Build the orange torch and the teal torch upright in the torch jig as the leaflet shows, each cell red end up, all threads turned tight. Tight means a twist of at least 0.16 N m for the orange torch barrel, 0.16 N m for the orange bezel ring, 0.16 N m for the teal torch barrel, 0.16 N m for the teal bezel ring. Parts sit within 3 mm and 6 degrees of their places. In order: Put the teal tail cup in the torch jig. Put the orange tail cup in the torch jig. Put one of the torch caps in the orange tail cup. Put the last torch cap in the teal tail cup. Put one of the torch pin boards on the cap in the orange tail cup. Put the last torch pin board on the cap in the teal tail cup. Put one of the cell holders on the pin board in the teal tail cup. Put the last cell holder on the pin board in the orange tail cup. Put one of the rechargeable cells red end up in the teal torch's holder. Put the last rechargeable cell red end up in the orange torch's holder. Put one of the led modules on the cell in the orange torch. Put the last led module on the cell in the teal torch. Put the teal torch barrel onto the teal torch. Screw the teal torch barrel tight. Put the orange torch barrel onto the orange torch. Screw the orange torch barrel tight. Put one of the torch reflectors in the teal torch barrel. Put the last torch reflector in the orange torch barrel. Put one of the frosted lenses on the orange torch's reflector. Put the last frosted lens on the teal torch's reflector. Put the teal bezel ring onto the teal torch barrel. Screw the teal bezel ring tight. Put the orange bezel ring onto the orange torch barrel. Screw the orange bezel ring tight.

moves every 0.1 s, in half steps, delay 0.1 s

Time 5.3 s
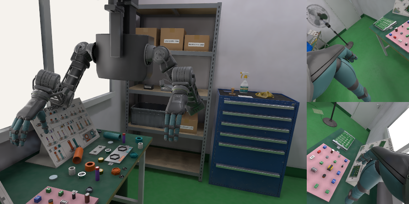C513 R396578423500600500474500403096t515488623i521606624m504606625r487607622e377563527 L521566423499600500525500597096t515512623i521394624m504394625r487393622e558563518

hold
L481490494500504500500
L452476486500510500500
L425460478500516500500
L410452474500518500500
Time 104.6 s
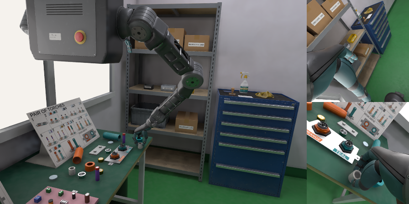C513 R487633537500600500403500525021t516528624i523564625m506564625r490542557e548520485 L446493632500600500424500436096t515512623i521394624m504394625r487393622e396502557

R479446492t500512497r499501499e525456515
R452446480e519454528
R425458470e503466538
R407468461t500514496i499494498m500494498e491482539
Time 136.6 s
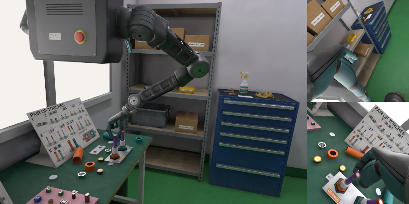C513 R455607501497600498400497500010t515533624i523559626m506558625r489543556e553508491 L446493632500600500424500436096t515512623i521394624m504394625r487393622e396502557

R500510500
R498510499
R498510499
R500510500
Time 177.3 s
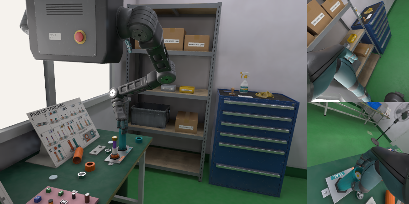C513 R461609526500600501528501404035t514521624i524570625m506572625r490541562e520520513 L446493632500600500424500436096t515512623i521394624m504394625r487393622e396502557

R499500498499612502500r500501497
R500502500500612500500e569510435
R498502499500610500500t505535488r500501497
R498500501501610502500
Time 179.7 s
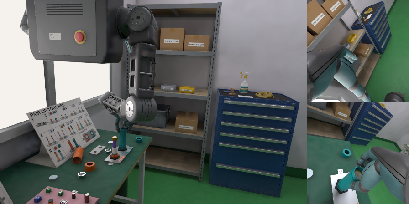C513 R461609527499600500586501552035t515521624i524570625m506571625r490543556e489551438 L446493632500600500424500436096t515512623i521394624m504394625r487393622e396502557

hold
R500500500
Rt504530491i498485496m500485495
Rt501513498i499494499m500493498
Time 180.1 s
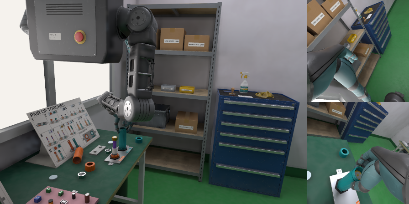C513 R461609527500600500586500551035t515521624i524570625m506571625r490543556e489551438 L446493632500600500424500436096t515512623i521394624m504394625r487393622e396502557

R502500501500498500500t500499500i500501500m500501500
Rt500497500i500503500m500503500
R500502500500498500500t500496500i500505500m500505500
Rt500492500i500510500m500510500r500499504
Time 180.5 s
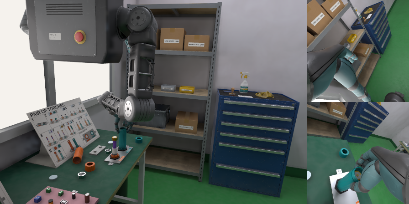C513 R462609527500600500586500551040t515518624i524572625m506573625r490543556e490551438 L446493632500600500424500436096t515512623i521394624m504394625r487393622e396502557

R498500499500496500500i500508500m500507500r500498506
R499500502500466500500t500496500r500497507
R499500502500428500500t500501500r500499505
R502500501500402500500r500500504e628482495
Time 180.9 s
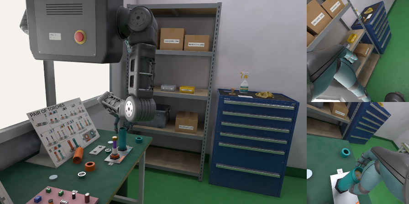C513 R461609527500600500576500564055t515511624i524581625m506581625r490540563e498550437 L446493632500600500424500436096t515512623i521394624m504394625r487393622e396502557

R500498500500394500500
R498498499500392500500
R498500499499392502500e634452541
R498500499499392502500
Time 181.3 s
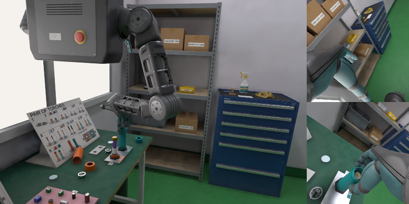C513 R461609527501600499522500598053t515513624i524581625m506581625r490541566e518546438 L446493632500600500424500436096t515512623i521394624m504394625r487393622e396502557

R500498500499392502500
R496498499499394502500
R499500498499398502500
R500500500499404502500e567430615
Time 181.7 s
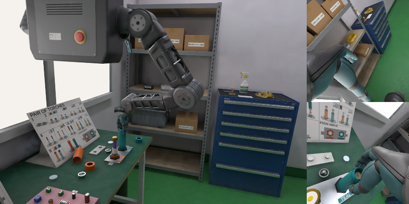C513 R460609527501600500441501581053t515513624i524581625m506581625r490541566e545531458 L446493632500600500424500435096t515512623i521394624m504394625r487393622e396502557

R502500501499412502500
R504498501499416502500
R502498499498418501500
R502498501498420499500
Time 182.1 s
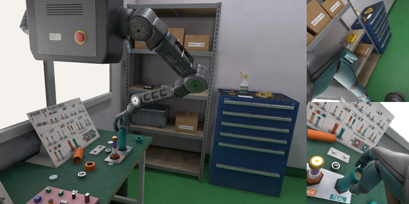C513 R460609526501600501407500538053t515513624i524581625m506581625r490541566e551521476 L446493632500600500424500435096t515512623i521394624m504394625r487393622e396502557

R500500500498418499500
R499500498498408499500
R499500498498400499500
R498498499498394501500e444500571
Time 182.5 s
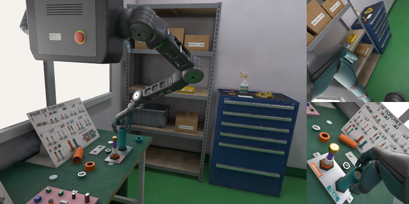C513 R461609526501600501404501470053t515513624i524581625m506581625r490541566e545515496 L446493632500600500424500436096t515512623i521394624m504394625r487393622e396502557

R500500500498392499500
R502500501498392499500
R501500498499392498500e424496568
R501498498501392498500
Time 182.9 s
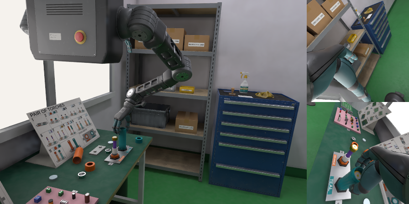C513 R461609526500600501443500418053t515513624i524581625m506581625r490541566e535515506 L446493632500600500424500436096t515512623i521394624m504394625r487393622e396502557

R501498502501392498500
R502500501499392498500e427486552
R501500502501392498500
R501500502501392498500
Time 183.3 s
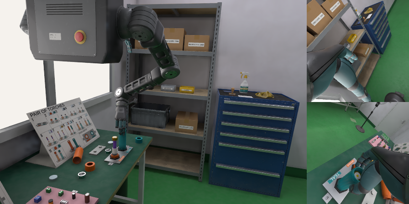C513 R461609526499600500525500403053t515513624i524581625m506581625r490541566e517512520 L446493632500600500424500436096t515512623i521394624m504394625r487393622e396502557

R502500501501404498500
R500500500501442498500
hold
R501500502501498498500
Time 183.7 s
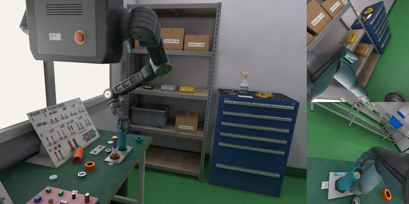C513 R461609526499600500571501429053t515513624i524581625m506581625r490541566e511510523 L446493632500600500424500436096t515512623i521394624m504394625r487393622e396502557

hold
hold
Rt500505500i499495500m500495500
R500500500500502500500
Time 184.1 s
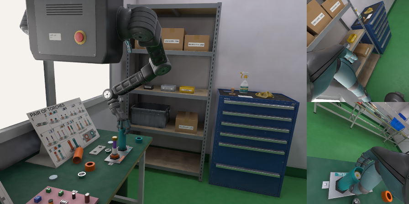C513 R461609526500600500571500430053t515513624i524581625m506581625r490541566e511510523 L446493632500600500424500436096t515512623i521394624m504394625r487393622e396502557

Rt500505500i500495500m500495500
R500500500500502500500t500504500i500495500m500495500
R500500500500502500500t500504500i500495500m500495500
R501500498500502500500t500504500i500495500m500495500
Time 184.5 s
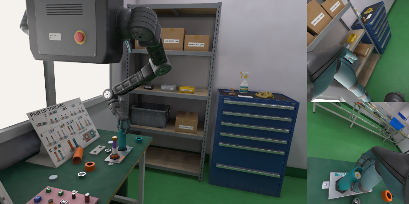C513 R461609526500600500570500429041t515518625i524574625m506574625r490541566e511511523 L446493632500600500424500436096t515512623i521394624m504394625r487393622e396502557

R501500498500502500500t500499500i500496500m500495500
R500500500500502500500t500502500i500501500m500499500
R500500500500502500500t501516497i499495499m500494498r500500499
R500500500500506500500t502530492i499489497m500489495r500500497
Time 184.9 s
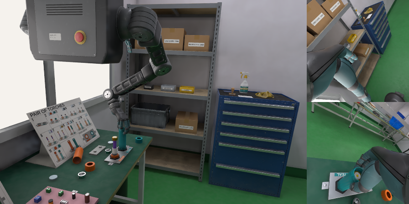C513 R461609526500600500570500428039t515517625i524571625m506571626r490541566e511511523 L446493632500600500424500436096t515512623i521394624m504394625r487393622e396502557

R500500500500522500500t503536487i498483495m499483493
R500500500500542500500t503534488r500500497
R501500498500572500500t504534488i498482495m499481493r500500497
R499500498500596500500
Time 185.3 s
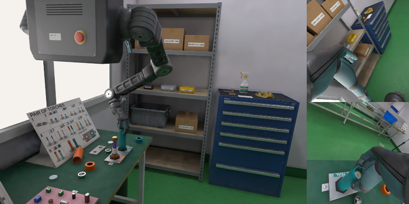C513 R461609526500600500558500419034t514522624i524571625m506572625r490541563e513512522 L446493632500600500424500436096t515512623i521394624m504394625r487393622e396502557

R501500498500608500500r500501497
R498500499499610502500e570512452
R498500499501612502500
R498500499501612502500i497482495r500501497
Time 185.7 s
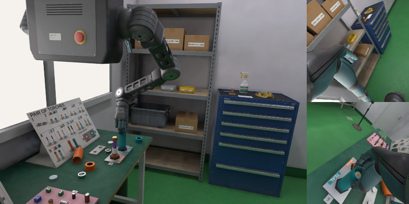C513 R461609526500600500489500401034t514522624i525571625m506571625r490542559e525516514 L446493632500600500424500436096t515512623i521394624m504394625r487393622e396502557

R498500499499612502500e574506430
R498500501499612502500
R498500501502612501500
R500500500502610501500e558494427
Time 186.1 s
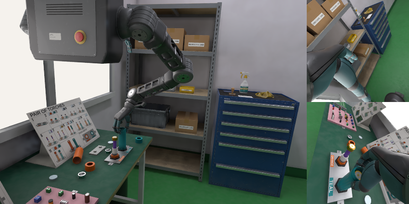C513 R461609526501600500421501438034t514522624i524571625m506571625r490542556e540517500 L446493632500600500424500436096t515512623i521394624m504394625r487393622e396502557

R498500499501602502500e546506422
R496500501501596502500e527532400
R496500501501592502500e510552380
R498500499502588501500
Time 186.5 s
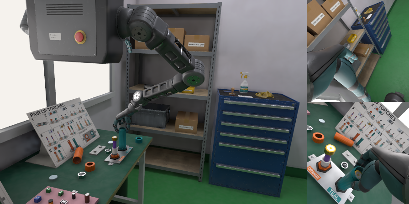C513 R460609527501600499401501516034t514521624i524570625m506571625r490542556e549522477 L446493632500600500424500436096t515512623i521394624m504394625r487393622e396502557

R500500500502586501500t505535488r500501500
R498500501502590501500
R498500501502594501500
R498500501502600499500
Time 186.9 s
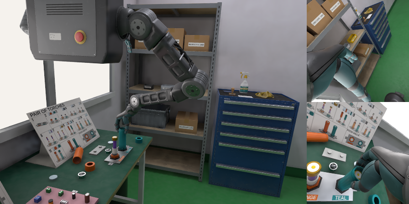C513 R460609527500600498430501571034t515521624i524570625m506571625r490543556e543533455 L446493632500600500424500436096t515512623i521394624m504394625r487393622e396502557

R499500504502608499500
R501500502502612499500
R502500501503614497500
R502500501501614496500
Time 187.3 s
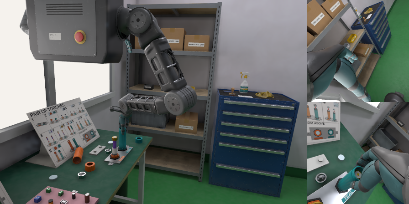C513 R461609527499600499488501599034t515521624i524570625m506571625r490543556e526542439 L446493632500600500424500436096t515512623i521394624m504394625r487393622e396502557

R500500500501612498500e349532475
R502500501501612498500e382524518
R502500501499610498500e416522553
R499500502499580496500e444516550
